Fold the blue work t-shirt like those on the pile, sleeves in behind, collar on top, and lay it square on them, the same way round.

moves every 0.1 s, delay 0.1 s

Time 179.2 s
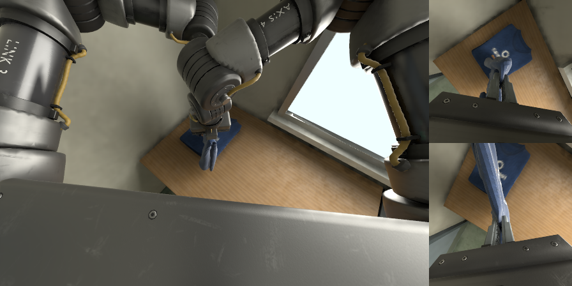C560 R497605323499597525599497513007e548507319 L491605369499597526599498513007e438514336 E506560

R515500527503495493500 L504500525503495493500
R516500529504494492500 L504499527503494492500
R517500532504494491500 L503499528504494492500
R519499536505493490500 L503499531505493490500
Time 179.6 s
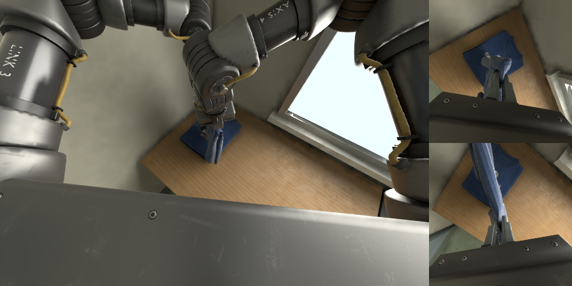C560 R503605334506596529597488519007e550507319 L493605378506596529597488519007e435518337 E506560

R519499538505492490500e497497498 L503500533506492490500
R520499540506492490500 L503500534506491489500
R521499540506492490500 L503500533506491489500
R521500540506492489500 L503499533506492489500
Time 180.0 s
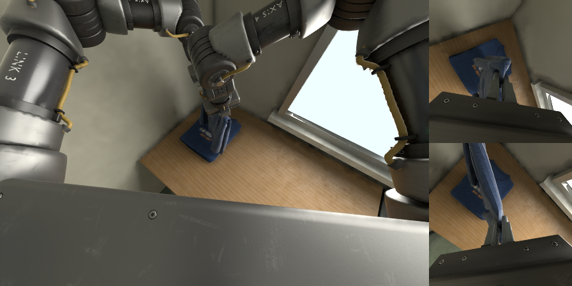C560 R510605348516592536593474527007e549506319 L494605391515592536593474527007e432522338 E506560

R521500540506491489500 L504500532506492490500e496511502
R521500540506491490500 L504500531506492490500
R521500540506491491500e503510505 L504500530506491490500
R521500539506492491500e506515507 L505501529506492490500
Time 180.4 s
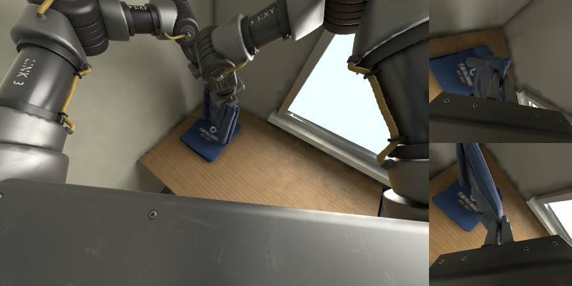C560 R518605364523586545584459535007e548508319 L495605403523587544585460535007e431527339 E506560

R520501537507493491500e505516507 L506500527507492491500
R518501534507493492500e506514506 L506501525507493492500
R516501532506493493500e509516507 L506500523506493493500
R516500530506493494500e511515507 L505501521506494494500
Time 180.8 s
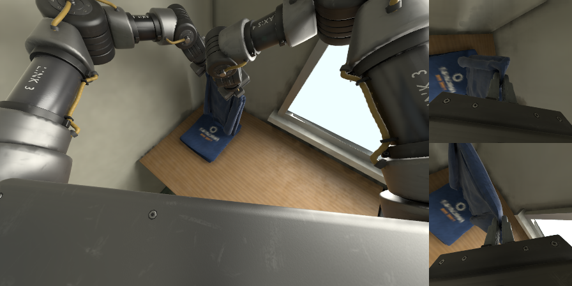C560 R526606378528580554575447539007e550514322 L497605414528580554575447539007e431533340 E506560

R516501529506494494500e512515506 L506500520506494494500
R516501528506494495500e512515506 L507501519506494494500
R514502526506495495500e510515505 L507501518506495495500
R513501523505496496500e510514505 L506501517505496495500
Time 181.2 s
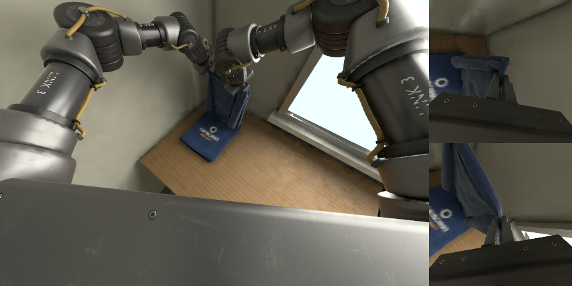C560 R531606389529574561568439541007e555520324 L499606421529574561568440541007e434538340 E506560

R512502521505497496500e510516505 L506502515504497496500
R511501519504498497500e508514504 L507501514504498496500
R511503517504499497500 L508502513504499497500
R511502517504499497500e505513503 L509502514504499497500
